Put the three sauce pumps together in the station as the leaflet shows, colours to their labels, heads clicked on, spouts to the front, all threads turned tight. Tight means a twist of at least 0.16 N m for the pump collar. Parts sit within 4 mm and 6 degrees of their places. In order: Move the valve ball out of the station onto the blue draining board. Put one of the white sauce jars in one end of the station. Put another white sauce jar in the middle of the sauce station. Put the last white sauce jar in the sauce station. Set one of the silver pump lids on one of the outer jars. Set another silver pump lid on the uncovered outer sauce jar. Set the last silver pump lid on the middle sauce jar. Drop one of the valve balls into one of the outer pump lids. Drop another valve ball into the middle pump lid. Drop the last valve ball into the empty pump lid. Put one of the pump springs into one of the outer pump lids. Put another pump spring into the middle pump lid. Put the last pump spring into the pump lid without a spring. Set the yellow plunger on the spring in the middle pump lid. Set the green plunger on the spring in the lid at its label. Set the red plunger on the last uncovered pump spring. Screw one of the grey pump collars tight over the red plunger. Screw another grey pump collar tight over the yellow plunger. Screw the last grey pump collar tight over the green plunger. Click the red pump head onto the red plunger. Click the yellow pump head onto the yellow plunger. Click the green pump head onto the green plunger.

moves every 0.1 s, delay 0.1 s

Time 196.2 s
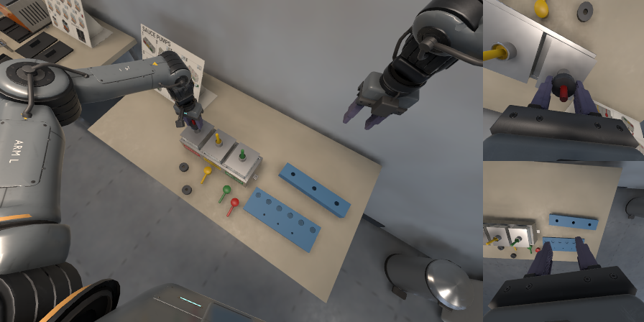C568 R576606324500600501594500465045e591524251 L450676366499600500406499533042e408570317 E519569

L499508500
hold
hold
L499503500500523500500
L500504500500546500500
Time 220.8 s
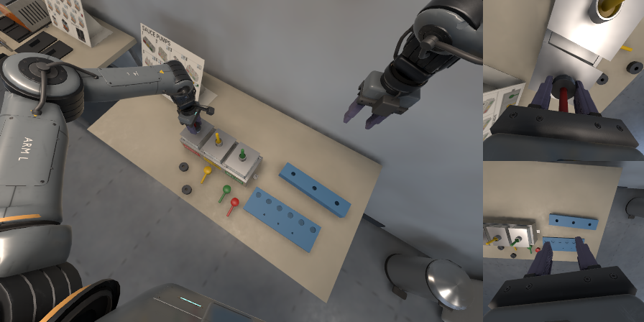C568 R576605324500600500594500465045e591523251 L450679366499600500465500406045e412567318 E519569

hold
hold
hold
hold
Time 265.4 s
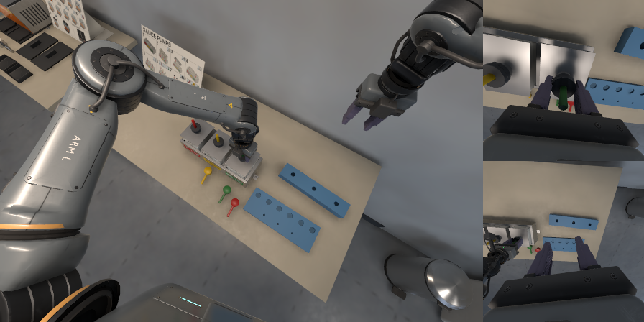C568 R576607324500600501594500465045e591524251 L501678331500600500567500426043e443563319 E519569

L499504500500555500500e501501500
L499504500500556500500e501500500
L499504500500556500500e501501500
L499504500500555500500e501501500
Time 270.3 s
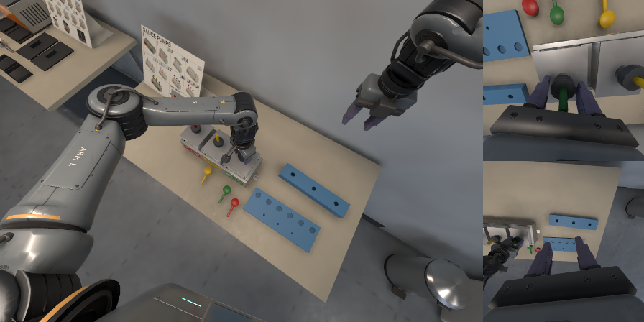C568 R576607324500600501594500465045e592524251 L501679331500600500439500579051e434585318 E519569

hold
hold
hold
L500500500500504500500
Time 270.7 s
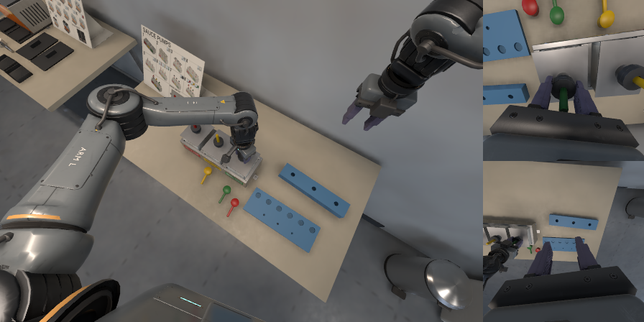C568 R576607324500600501594500465045e592524251 L501679331500600500439500579042e434585318 E519569

L500500500500523500492
L500500500500542500500e502489502
L500500500500551500500
L500500499500553500500
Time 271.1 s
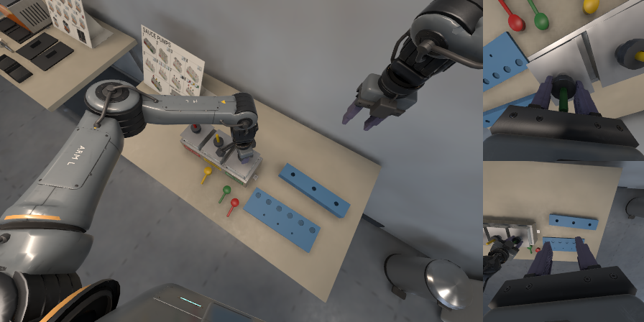C568 R576607324500600501594500465045e592524251 L501679331500600500488500599042e435581319 E519569

L501500499500553500500e506486502
L501500500500552500500
L500500500500552500500
L500500500500553500500
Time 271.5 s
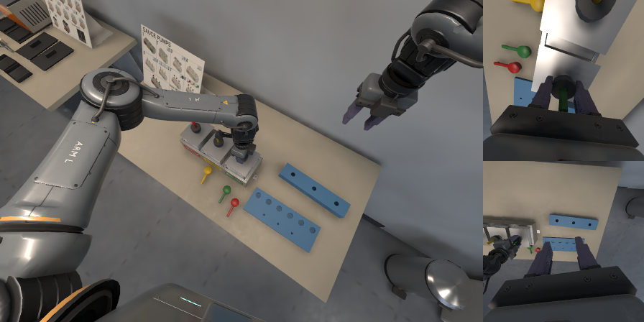C568 R576606324500600501594500465045e591524251 L501679331500600500563500578042e437575320 E519569

L500500500500553500500e506484500
L500500500500553500500
L500500500501553500500
L500500500501552500500
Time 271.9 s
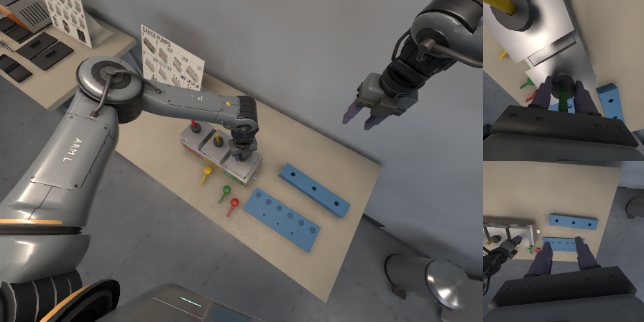C568 R576606324500600501594500465045e591524251 L501679331500600500600500508042e440569320 E519569

L500500500500553500500e510483499
L500500500500553500500
L499500500500553500500e505492499
L499500500500552500500e497501501
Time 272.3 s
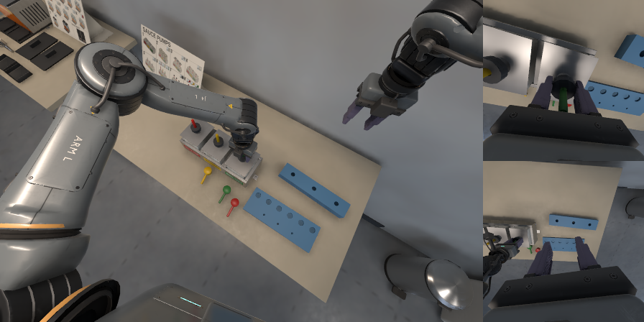C568 R576606324500600501594500465045e591524251 L501679331500600500574500433042e444564319 E519569

L499500500500552500500
L500500500500553500500e501499500
L500500500500553500500e500501500
L499500501500553500500e500499500
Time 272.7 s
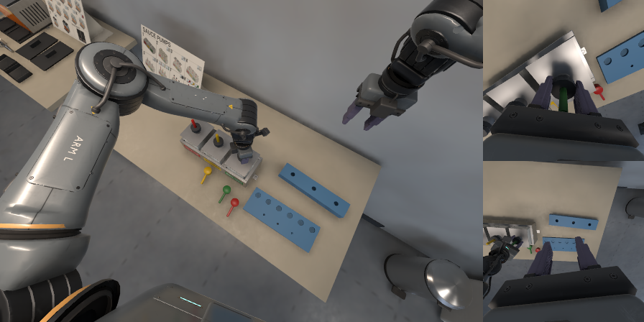C568 R576607324500600501594500465045e591524251 L501680330500600500504500400042e444564319 E519569

L499500501500552500500e500499500
L500500500500552500500e498500501
L500500500500553500500e498501501
L500500500500553500500
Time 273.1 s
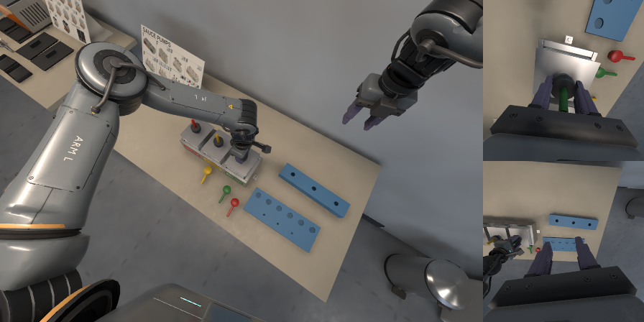C568 R576607324500600501594500465045e592524251 L501680331500600500431500428042e444564319 E519569

L500500501500553500500
L500500501500549500500
L500500501500530500500
L500500500500510500500
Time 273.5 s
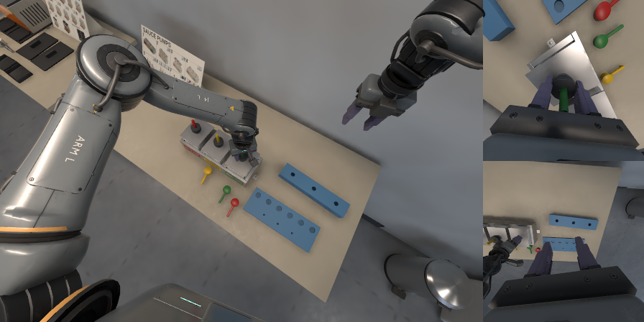C568 R576607324500600501594500465045e592524251 L501680331500600500401500486042e447560318 E519569

hold
hold
L500500500500500500510
L500500500500500500509
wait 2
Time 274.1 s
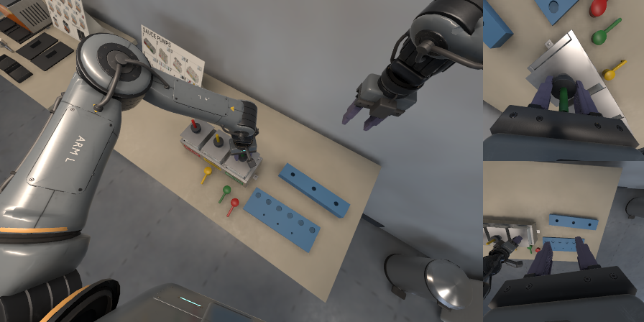C568 R576607324500600501594500465045e592524251 L501680331500600500401500487051e447560318 E519569

L500500500500488500500
L500500500500466500500
L500500500500450500500
L500500500500446500500
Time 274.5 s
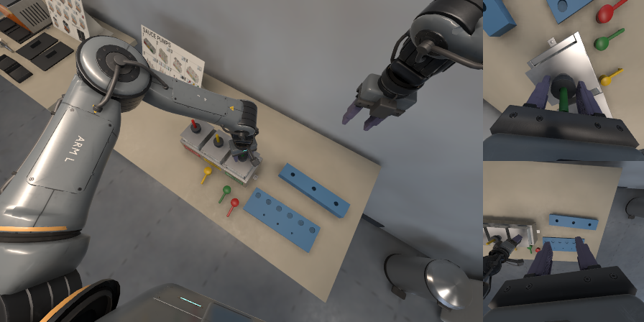C568 R576607324500600501594500465045e592524251 L501680331500600500411500454051e444564319 E519569

L500500500500446500500
L500500500500445500500
L500500500500445500500
L500500500500445500500
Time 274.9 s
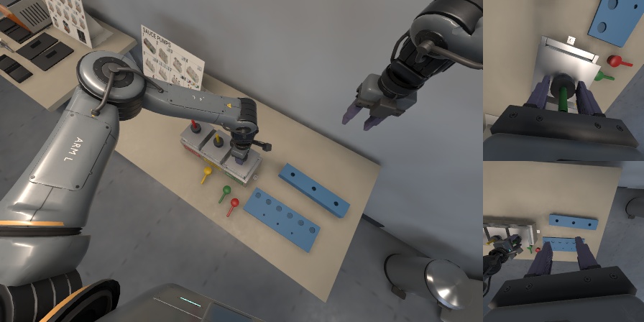C568 R576607324500600501594500465045e592524251 L501680331500600500474500403051e440571320 E519569

L500501500500445500500
L500501500500446500500
L500500500500446500500e494511499
L500500500500445500500
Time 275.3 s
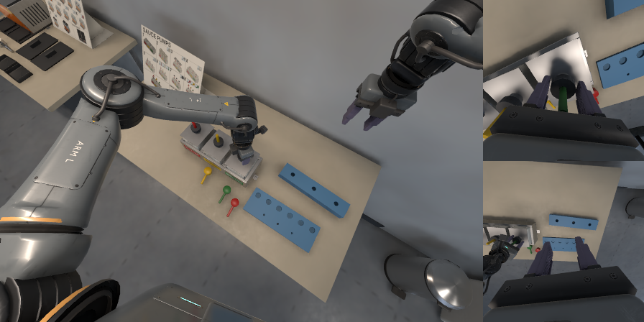C568 R576607324500600501594500465045e592524251 L501680331500600500554500416051e437577319 E519569

L500500500500445500500
L500500499500446500500
L500500500500446500500
L500500500500445500500
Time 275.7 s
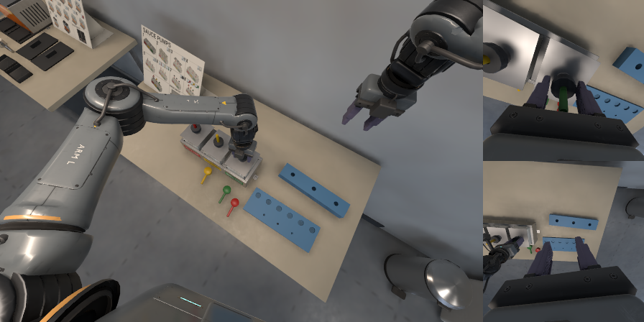C568 R576607324500600501594500465045e592524251 L501680331501600500599499484051e434583319 E519569

L500500500500445500500e500503500
L500500500499446500500e502498501
L501500500499446500500e501498500
L500500500500445500500e501500500
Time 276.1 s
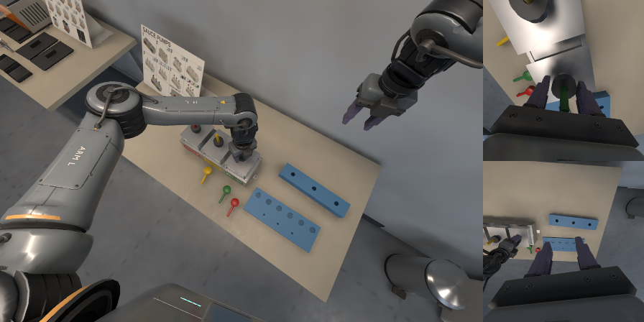C568 R576606324500600501594500465045e591524251 L501680331500600500578500563051e434584319 E519569

L500500500500445500500e500500500
L500500500500445500500e500501500
L500500500500445500500e500500500
L500500500499445500500e500500500
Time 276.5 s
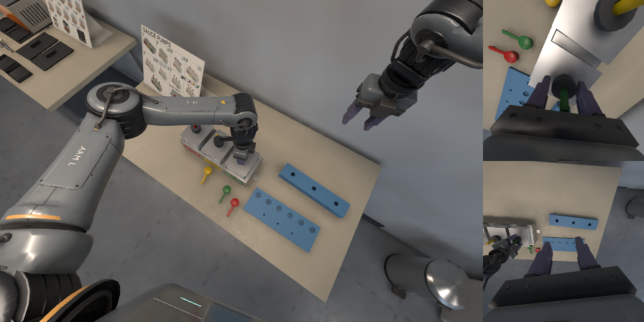C568 R576607324500600501594500465045e591524251 L501680331500600500505500600051e434584319 E519569

L500500500499458500500
L500500500500480500500
hold
L500500500
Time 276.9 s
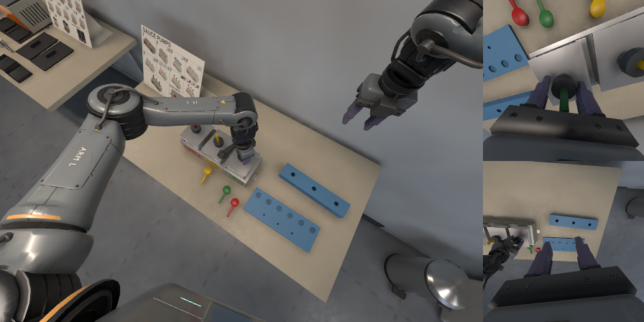C568 R576607324500600501594500465045e591524251 L501680331500600500457500590051e434585318 E519569

L500500500500501500486
hold
hold
hold
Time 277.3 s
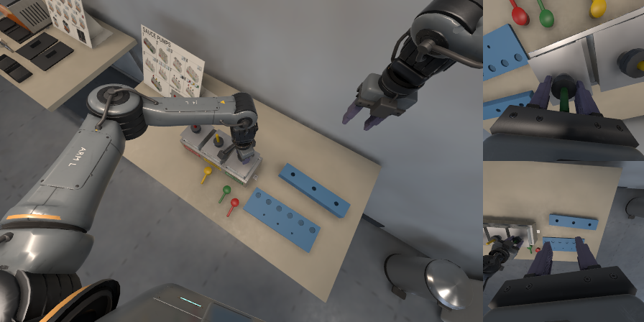C568 R576607324500600501594500465045e591524251 L501680331500600500458500591043e434585318 E519569

hold
hold
L500500500500512500500
L500500500500535500490
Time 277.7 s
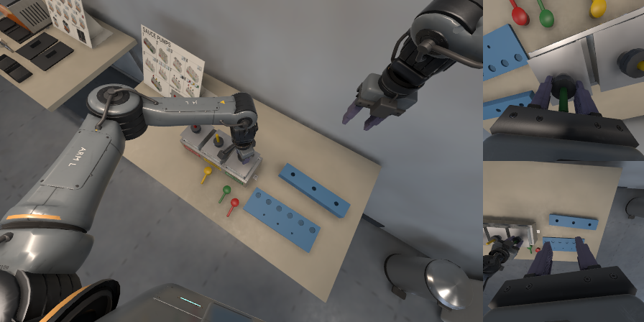C568 R576607324500600501594500465045e591524251 L501680331500600500465500593043e434585318 E519569

L500500500500550500500
L500500500500554500500e504486502
L500500500501555500500
L500500500501555500500
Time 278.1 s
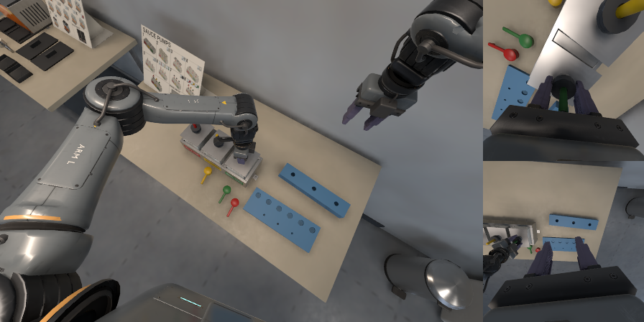C568 R576607324500600501594500465045e591524251 L501680331500600500542500591042e436580319 E519569

L500500500500555500500e505485501
L500500500501555500500
L500500500501555500500
L500500500500554500500e509485501
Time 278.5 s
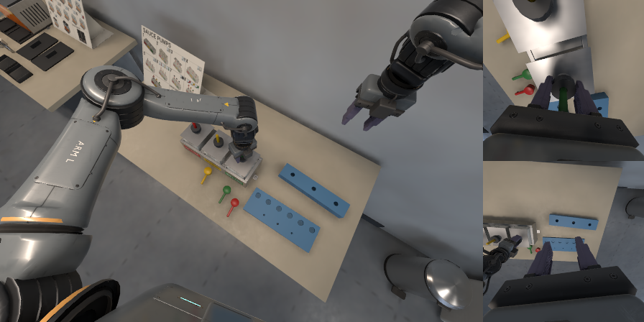C568 R576607324500600501594500465045e592525251 L501681331500600500596500529042e438574320 E519569

L500500500500554500500
L500500500501555500500
L500500500501555499500
L500500500500555499500
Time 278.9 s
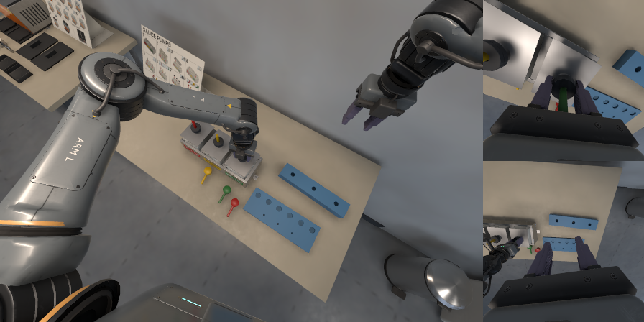C568 R576607324500600501594500465045e592524251 L501680331500600500586500449042e442567319 E519569

L500500500500555500500e506492499
L500500500500554500500e501498500
L499500501500554500500e500499500
L499500501500555500500e500499500
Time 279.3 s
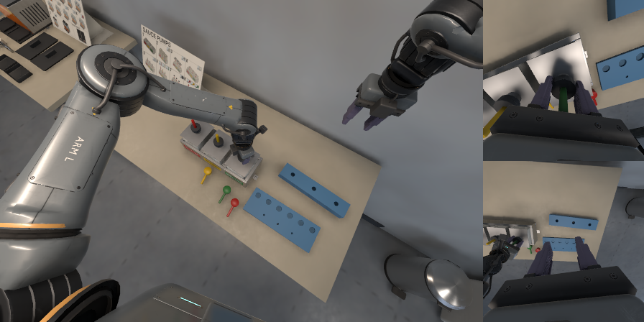C568 R576606324500600500594500465045e591524251 L501680331500600500520500402042e444564319 E519569

L500500501500555500500e500501500
L500500500500554500500e501498500
L500500500500555500500e501498500
L500500500500555500500
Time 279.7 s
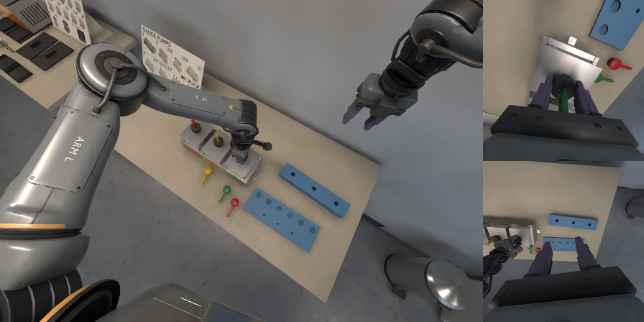C568 R576607324500600501594500465045e591524251 L501680331500600500440500420042e444564319 E519569

L500500500500555500500
L500500500500555500500
L500500501500542500500
L500500500500520500500
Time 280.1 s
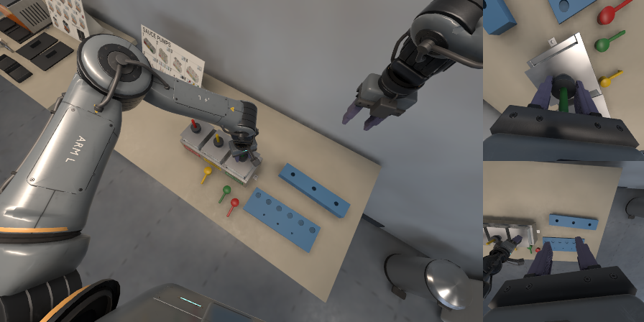C568 R576607324500600501594500465045e591524251 L501681331500600500401500483042e448559318 E519569

hold
hold
L500500500500500500510
L500500500500500500508
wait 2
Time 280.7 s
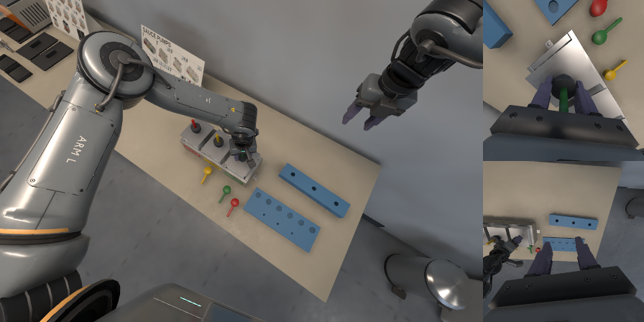C568 R576607324500600501594500465045e591524251 L501681331500600500401500487043e448559318 E519569

hold
hold
L500500500500496500500
L500500500500477500500
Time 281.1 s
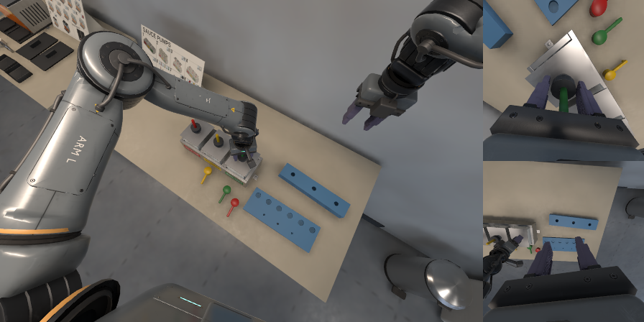C568 R576607324500600501594500465045e591524251 L501681331500600500401500487050e448559318 E519569

L500500500500456500500
L499500500500447500500
L500500500500446500500
L500500500500446500500
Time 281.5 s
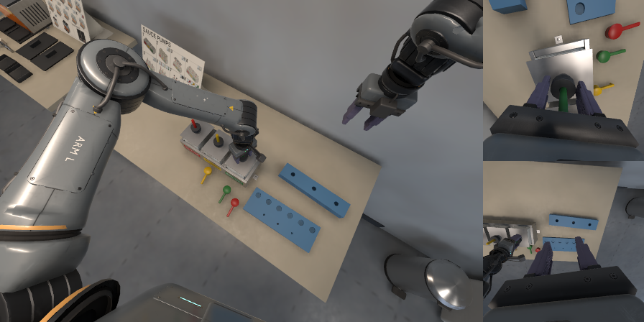C568 R576607324500600501594500465045e591524251 L501680331500600500429500429050e443565319 E519569

L500500500500445500500
L500500500500445500500
L500500500500446500500
L500500500500446500500
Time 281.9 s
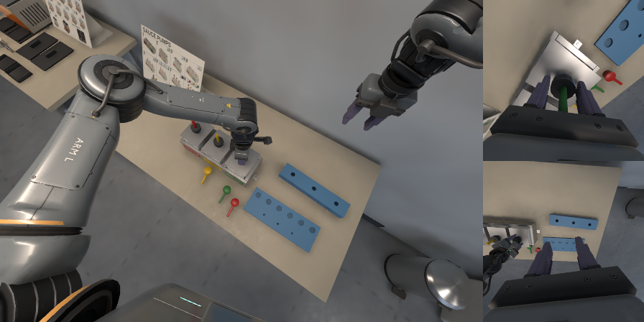C568 R576607324500600501594500465045e592524251 L501680331500600500505500400050e439572320 E519569

L500500500500445500500
L500501500500445500500
L500501500500446500500e496512499
L500500500500446500500
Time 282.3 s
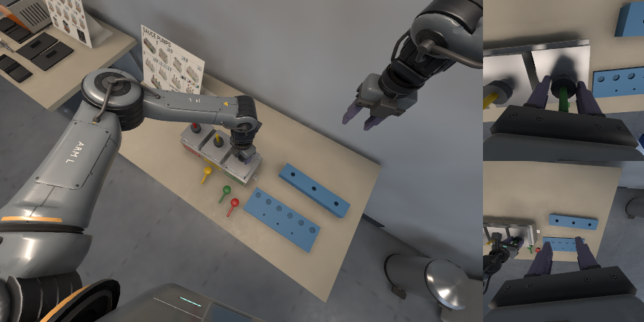C568 R576607324500600501594500465045e592524251 L501681331500600500578500437050e436579319 E519569

L500500500500445500500
L500500500500445500500
L501500500500445500500
L501500500500446500500e499504499
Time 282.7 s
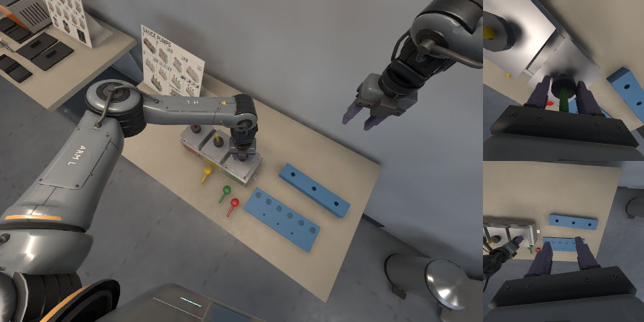C568 R576607324500600501594500465045e591524251 L501680331500600500599500516050e434585318 E519569

L500500500500446500500e500499500
L500500500500445500500e500499500
L500500500499445500500e500500500
L500500500499446500500e500500500
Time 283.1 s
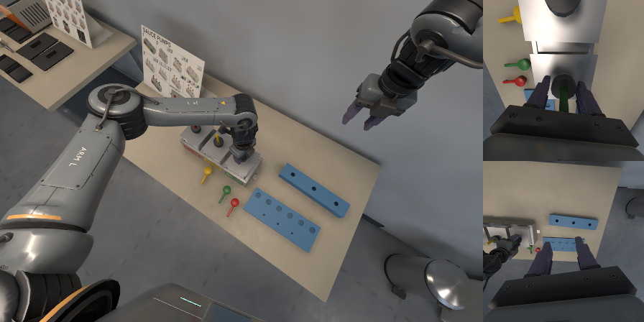C568 R576607324500600501594500465045e592524251 L501681331500600500555500584050e434585318 E519569

L500500500500449500500e500500500
L500500500500468500500
hold
hold
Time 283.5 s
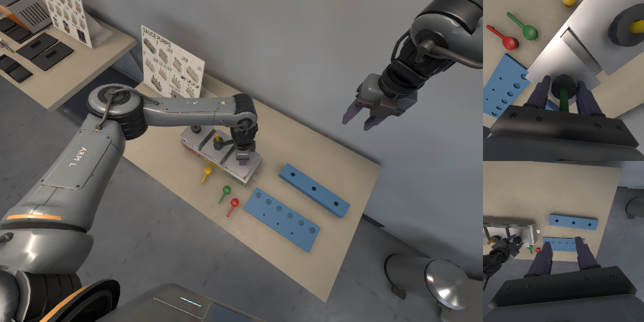C568 R576607324500600501594500465045e592524251 L501681331500600500499500600050e434585318 E519569

L500500500500500500486
hold
hold
hold
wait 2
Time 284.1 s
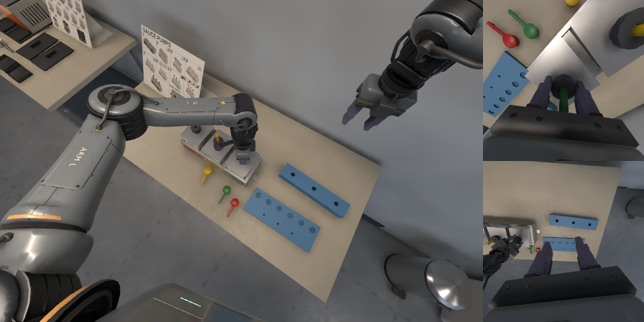C568 R576607324500600501594500465045e592524251 L501681331500600500498500600043e434585318 E519569

L500500500500504500500
L500500500500522500500
L500500500500542500490
L500500500501551500500e506486503
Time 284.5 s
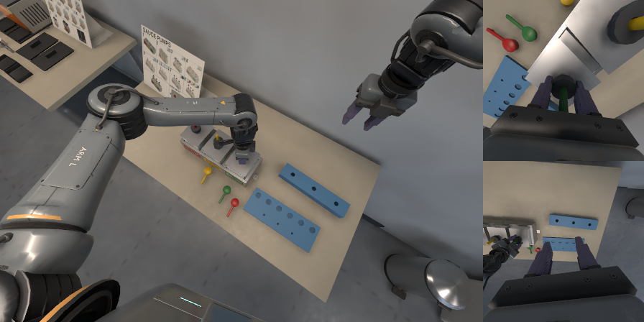C568 R576607324500600501594500465045e592524251 L501681331500600500522500598043e435583319 E519569

L500500500501552500500
L500500500500552500500
L500500500501552500500
L500500500501552500500e506485501
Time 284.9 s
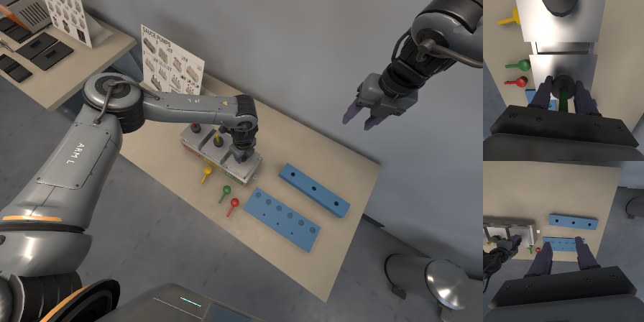C568 R576606324500600501594500465045e591524251 L501680331500600500585500553043e437577319 E519569

L500500500500553500500
L500500500501553500500
L500500500501552499500
L500500500500552500500e508486500
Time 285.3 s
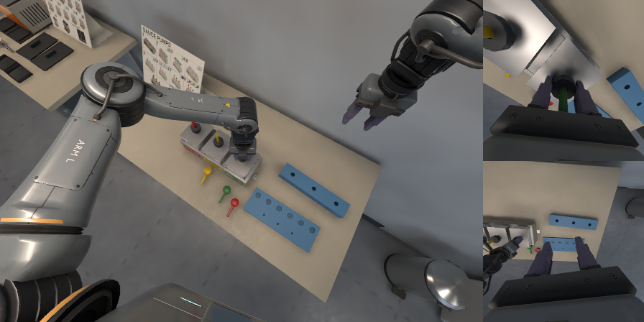C568 R576607324500600501594500465045e591524251 L501681330500600500597500476043e440571320 E519569

L500500501500552500500
L500500501500552499500
L500500500500552499500
L500500500501552500500e505493499
